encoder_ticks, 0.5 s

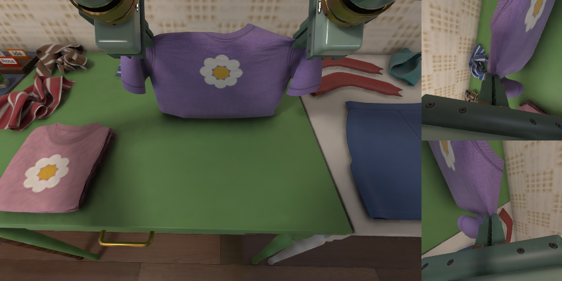R joints 132 43 -91 122 -143 104 -43, 577 -159 1027, 70 -1 -71, 71 0 70, 4. L joints 127 35 -85 119 -149 111 -43, 578 115 1028, 71 0 -71, -71 0 -71, 3. Torso joints 166. Base. Head 0 52. Camera 224 0 1189, 61 0 -79, 0 -100 0
3548,2540,1013,3438,421,3228,1563,4,3493,2449,1077,3403,355,3308,1554,3,166,0,0,2048,2049,2640

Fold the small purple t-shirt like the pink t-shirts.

3427,2535,964,3427,351,3157,1615,3,3371,2445,1028,3388,288,3239,1605,2,221,0,0,2048,2049,2640
